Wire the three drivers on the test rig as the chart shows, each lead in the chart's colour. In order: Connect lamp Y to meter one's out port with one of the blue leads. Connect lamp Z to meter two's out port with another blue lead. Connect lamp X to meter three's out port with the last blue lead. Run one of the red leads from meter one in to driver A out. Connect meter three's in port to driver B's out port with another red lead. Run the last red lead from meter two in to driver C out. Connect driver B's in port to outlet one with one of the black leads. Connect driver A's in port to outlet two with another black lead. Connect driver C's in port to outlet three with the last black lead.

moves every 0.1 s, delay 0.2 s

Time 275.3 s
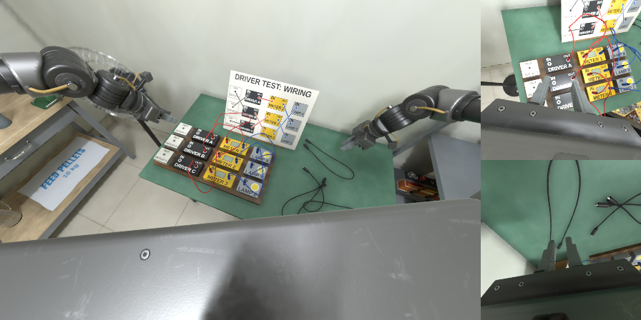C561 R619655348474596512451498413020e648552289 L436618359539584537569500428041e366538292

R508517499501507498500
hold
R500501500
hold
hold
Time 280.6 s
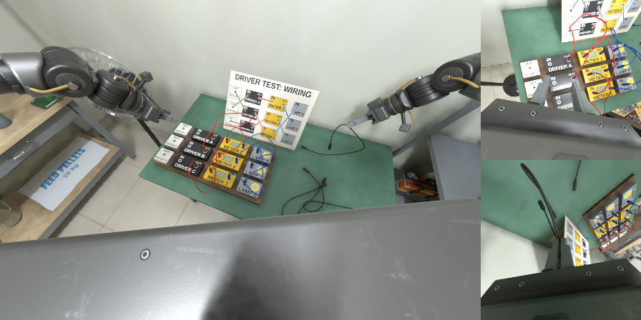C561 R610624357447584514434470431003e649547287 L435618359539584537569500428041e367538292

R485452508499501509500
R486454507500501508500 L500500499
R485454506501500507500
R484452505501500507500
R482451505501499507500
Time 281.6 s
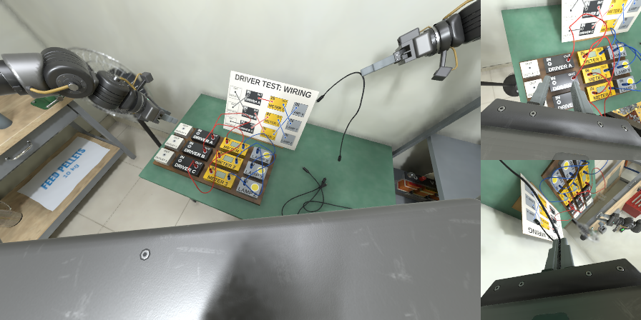C561 R594576364428568516443455432003e647534289 L435618359539584537569500428041e367538292

R492486500
hold
hold
hold
hold
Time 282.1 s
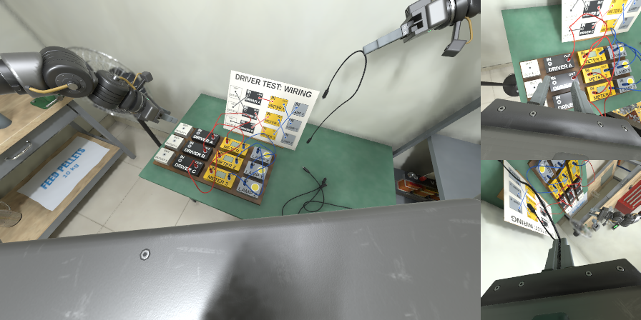C561 R586561366425564515446453430003e644528291 L436618359539584537569500428041e367538292

R499499500
hold
R490486501501499500500
R474466502502497501500
R458453503502495501500
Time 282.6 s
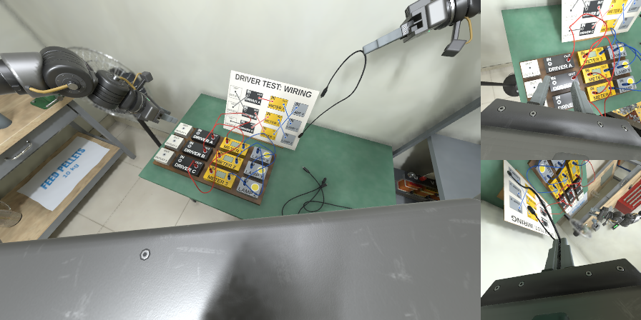C561 R586561366425564515446453430003e644528291 L436618359539584537569500428041e367538292

R449452503501494500500
R444459503501494498500
R440464503502494497500e466471522
R438472503502495496500
R436478503502495494500
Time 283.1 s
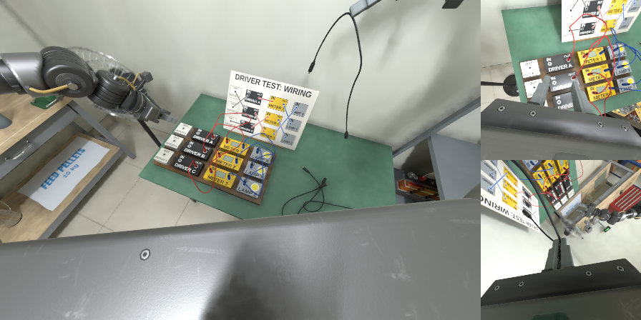C561 R563540368424565510452456424003e633517300 L436618359539584537569500428041e367538292

R433484503502495493500
R430488503502496493500
R427493503503497493500
R427496503504498493500e444482516
R427498503506499494500e442483513
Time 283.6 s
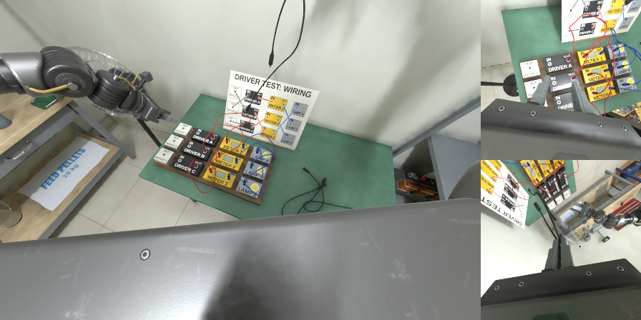C561 R528531369431573505455463419003e609504312 L435618359539584537569500428041e367538291

R428498504507500495500e442486509
R427498504509500496500
R427498504510501497500
R428498504511502499500
R432499505511502500500
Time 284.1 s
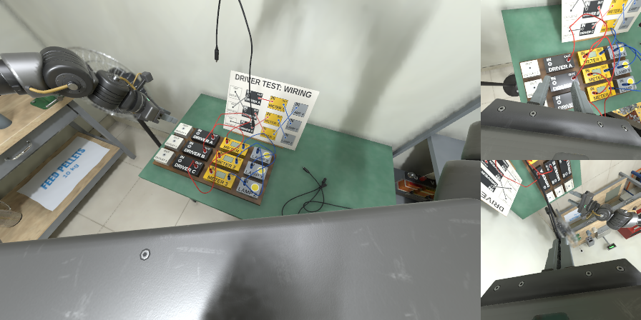C561 R495530372439578511453475415003e579496318 L435618358539584537569500428041e367538291

R440498505510502500500
R447498504510502501500
R454497503509502501500
R461498503508502502500
R468498502507502502500
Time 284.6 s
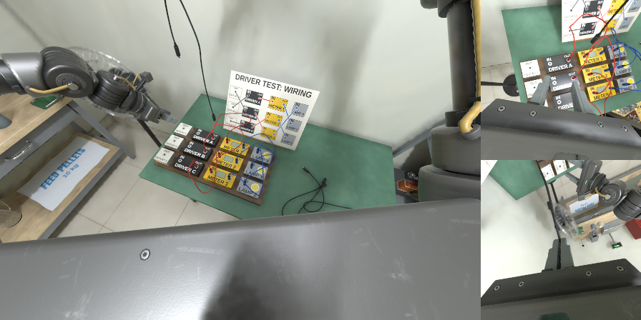C561 R459530374440576527450492414003e551495317 L436618359539584537569500428041e367538291

R476498502506502502500
R483498501505501501500
R490499500503501501500
R495499499
hold
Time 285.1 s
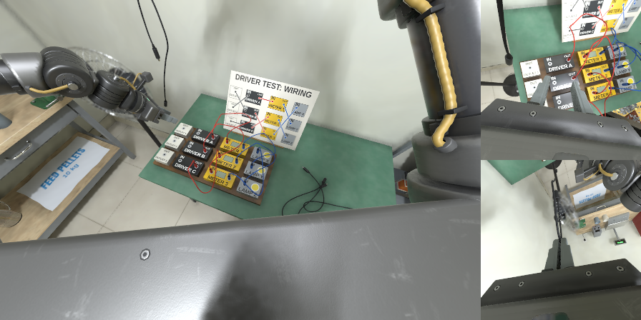C561 R445530375440571536448500414003e537497314 L436618359539584537569500428041e367538292

hold
hold
hold
hold
R502498497
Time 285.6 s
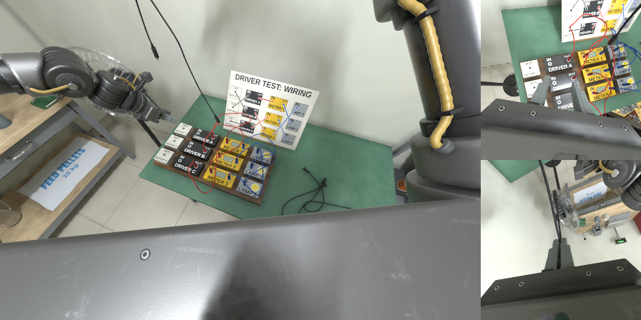C561 R444530375439571537448500415003e535498314 L436618359539584537569500428041e367538291

hold
hold
R502499499
Re502497498
hold
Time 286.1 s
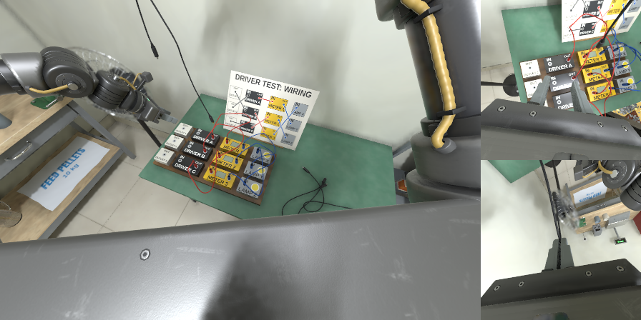C561 R444529375439571537448500415003e536497314 L436618359539584537569500428041e367538291

hold
hold
hold
hold
hold
